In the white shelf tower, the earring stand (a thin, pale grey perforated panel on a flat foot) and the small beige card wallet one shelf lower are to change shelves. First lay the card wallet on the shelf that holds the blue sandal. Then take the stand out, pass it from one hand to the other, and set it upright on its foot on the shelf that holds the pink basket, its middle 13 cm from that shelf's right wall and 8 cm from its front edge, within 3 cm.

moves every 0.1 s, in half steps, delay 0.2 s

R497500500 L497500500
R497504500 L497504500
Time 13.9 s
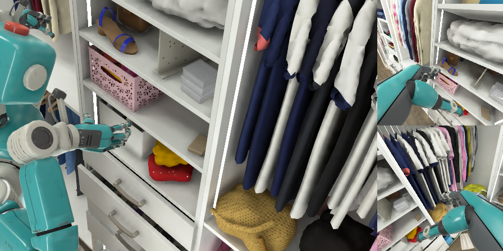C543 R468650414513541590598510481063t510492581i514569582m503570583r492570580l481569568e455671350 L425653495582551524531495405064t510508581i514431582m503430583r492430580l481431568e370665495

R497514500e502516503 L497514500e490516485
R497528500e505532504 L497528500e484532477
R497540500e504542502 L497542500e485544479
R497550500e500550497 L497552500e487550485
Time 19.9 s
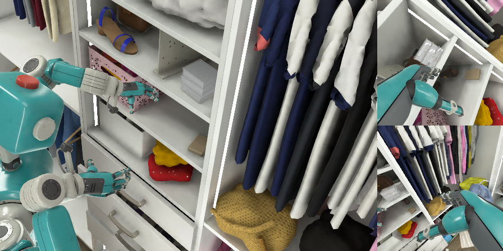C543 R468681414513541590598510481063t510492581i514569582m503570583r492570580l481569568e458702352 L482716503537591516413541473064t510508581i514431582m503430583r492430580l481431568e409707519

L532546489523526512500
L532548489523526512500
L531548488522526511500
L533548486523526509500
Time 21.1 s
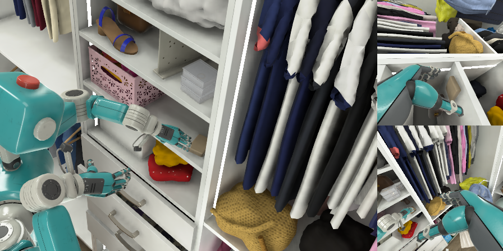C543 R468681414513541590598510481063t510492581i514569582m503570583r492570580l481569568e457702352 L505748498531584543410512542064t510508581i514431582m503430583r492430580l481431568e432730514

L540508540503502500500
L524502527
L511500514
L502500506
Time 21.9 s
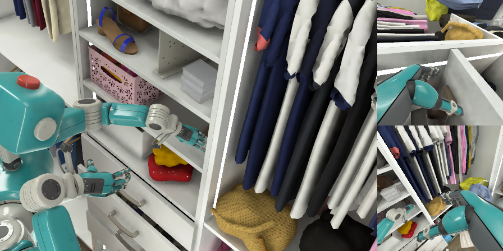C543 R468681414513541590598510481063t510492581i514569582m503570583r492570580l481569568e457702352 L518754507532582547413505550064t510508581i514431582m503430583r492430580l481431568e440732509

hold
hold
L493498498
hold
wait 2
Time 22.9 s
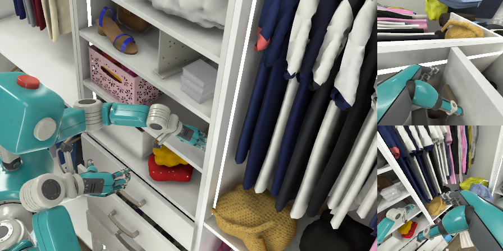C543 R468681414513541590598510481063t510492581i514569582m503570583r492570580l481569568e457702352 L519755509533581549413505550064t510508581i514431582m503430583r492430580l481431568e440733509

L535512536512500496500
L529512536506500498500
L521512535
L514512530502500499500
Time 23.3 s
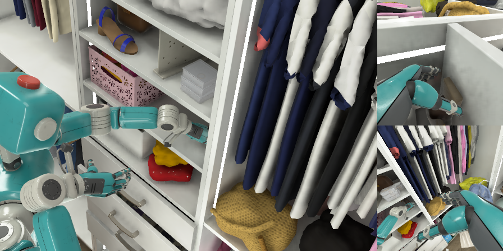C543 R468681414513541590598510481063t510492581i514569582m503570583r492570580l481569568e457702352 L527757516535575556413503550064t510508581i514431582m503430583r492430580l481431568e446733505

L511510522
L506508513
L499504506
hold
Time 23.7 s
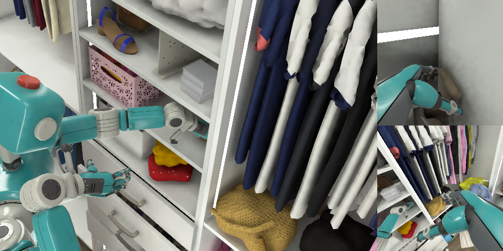C543 R468681414513541590598510481063t510492581i514569582m503570583r492570580l481569568e457702352 L531760523535574557413503550064t510508581i514431582m503430583r492430580l481431568e452731500

hold
hold
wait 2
L491498495
hold
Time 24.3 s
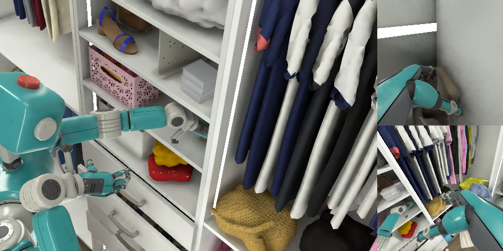C543 R468681414513541590598510481063t510492581i514569582m503570583r492570580l481569568e457702352 L532761524535574557413503550064t510508581i514431582m503430583r492430580l481431568e454730498

hold
hold
Lt500495501i500504501m500505500r500505500l500504502
Li500505501
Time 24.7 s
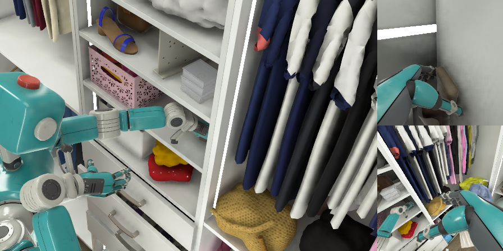C543 R468681414513541590598510481063t510492581i514569582m503570583r492570580l481569568e457702352 L531761523535574557413503550064t510508581i514431582m503430583r492430580l481431568e453731499

Lt500494500i500506500m500505500r500505500
Lt500495500i500504500m500505500r500505500
Lt500495500i500504500m500505500r500505500l500503501
Lt500495500i500505500m500505500r500505500l500512503
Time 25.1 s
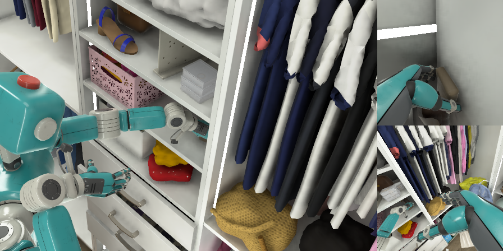C543 R468681414513541590598510481063t510492581i514569582m503570583r492570580l481569568e457702352 L531761523535574557413503550058t510503582i514436583m503435583r492435580l481435569e453731499

Lt500499500m500501500r500505500
Lt500493500i500502500m500501500l500503501
Lt500482500i500506501m500504500
Lt501472497i500511500m500507499
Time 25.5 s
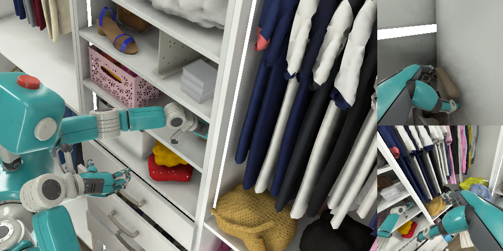C543 R468681414513541590598510481063t510492581i514569582m503570583r492570580l481569568e457702352 L531761523535574557413503550052t510500582i514440583m503439583r492441580l481445572e453731499

Li500514500m500508499
Lt502475496i499516499m500510499r500502500l501501500
L493496495i499516499m500511499
L492486491r500502500
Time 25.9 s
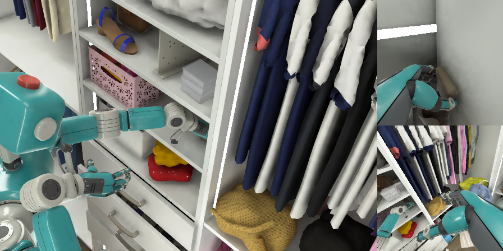C543 R468681414513541590598510481063t510492581i514569582m503570583r492570580l481569568e457702352 L531761523535574557413503550047t510496582i514439583m503438582r492443580l481442572e453731499

L489478486t501476495
L485480481
L482486478
L485490481
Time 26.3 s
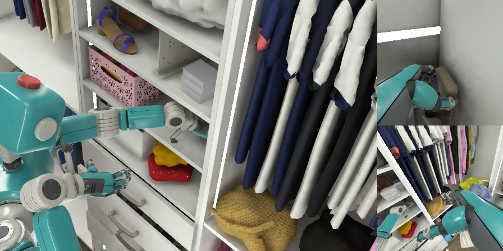C543 R468681414513541590598510481063t510492581i514569582m503570583r492570580l481569568e457702352 L531758522535574557413503550046t511495582i514440583m503439583r492444580l482443572e451731500

L490494488
hold
hold
hold
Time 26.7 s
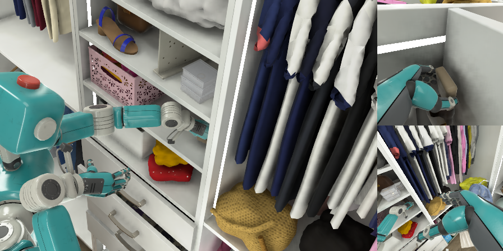C543 R468681414513541590598510481063t510492581i514569582m503570583r492570580l481569568e457702352 L529757519535574557413503549046t511495582i514440583m503439583r492444580l482443572e448732503

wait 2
L496496498
hold
L497498497
hold
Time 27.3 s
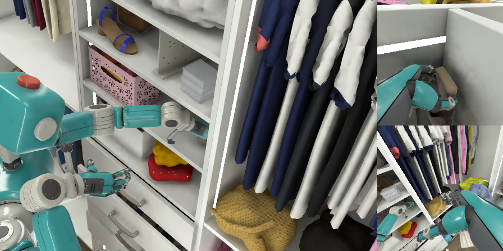C543 R468681414513541590598510481063t510492581i514569582m503570583r492570580l481569568e457702352 L529756519535574557413503549046t511495582i514440583m503439583r492444580l482443572e448732503

hold
L481494492502496499500t499476496
L465490485503494497500e471502524
L441484476503490495500
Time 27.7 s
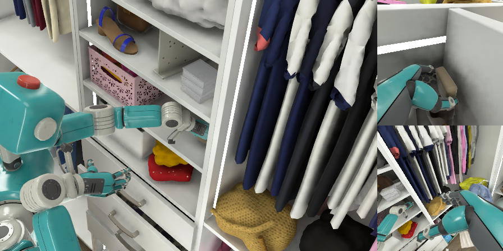C543 R468681414513541590598510481063t510492581i514569582m503570583r492570580l481569568e457702352 L529756519535574557413503549046t511495582i514440583m503439583r492444580l482443572e449732503

L422478468503486495500
L410468462505482496500
L406460461505482496500t503476495
L407454462503482497500
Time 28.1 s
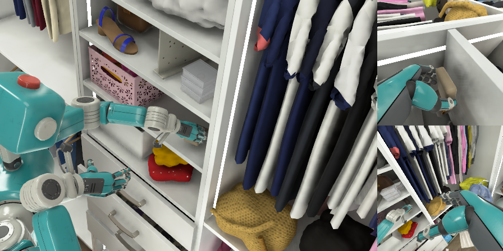C543 R468681414513541590598510481063t510492581i514569582m503570583r492570580l481569568e457702352 L516753514532572562409505542046t508495582i514440583m503439583r492445580l482443572e438732510

L411448467503482500500
L414440477503482500500
L416434489503484500500
L420428503502486499500
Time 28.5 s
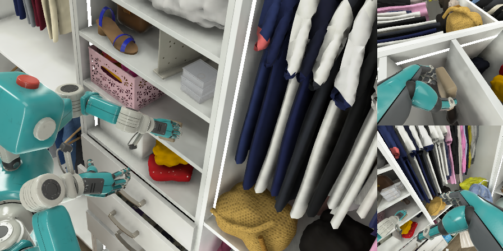C543 R468681414513541590598510481063t510492581i514569582m503570583r492570580l481569568e457702352 L497743507525570567405506530046t510495582i514440583m503439583r492445580l482443572e427727516

L426424517502486499500
L433420529503486500500
L438418538503488500500
L446418544502490499500
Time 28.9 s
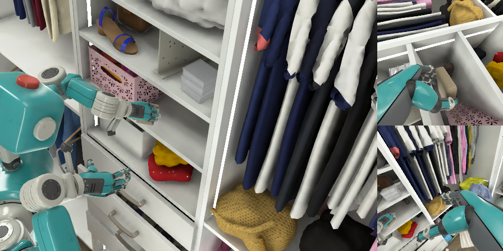C543 R468681414513541590598510481063t510492581i514569582m503570583r492570580l481569568e457702352 L480727509518568571402506519046t510495582i514440583m503439583r492445580l482443572e417715519

L451420550503490497500e446466487
L458422560502490499500e464484491
L472428570500490500500
L492444582500488500500
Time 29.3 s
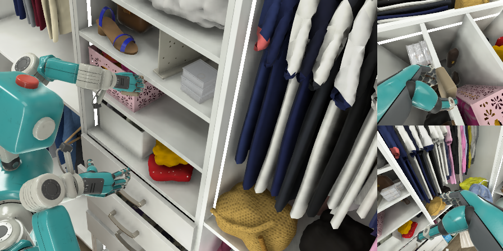C543 R468681414513541590598510481063t510492581i514569582m503570583r492570580l481569568e457702352 L469710519513567573401507511046t510495582i514440583m503439583r492445580l482443572e403704517

L514462590498488501500
L529484587496490501500
L540506581491490502500e611572510
Re497498500 L546518569491490502500e614562497
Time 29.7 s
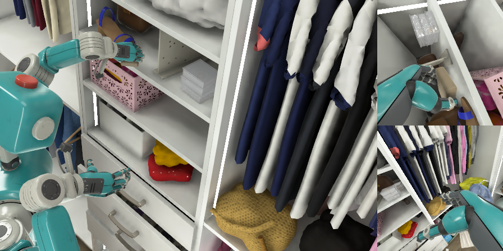C543 R468681414513541590598510481063t510492581i514569582m503570583r492570580l481569568e458702352 L469699537507568573400506503045t510495582i514440583m503439583r492445580l482443572e405705518

L549522553493492504500
L541520541497494503500
L534520532497496503500
L522520521498496501500
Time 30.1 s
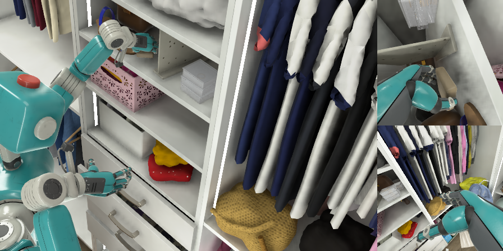C543 R468681415513541590598510481063t510492581i514569582m503570583r492570580l481569568e457702351 L479704552501573568400504497045t510495582i514440583m503439583r492445580l482443572e425715518

L510518510
L503518503
L499516498500500500500
L497512497
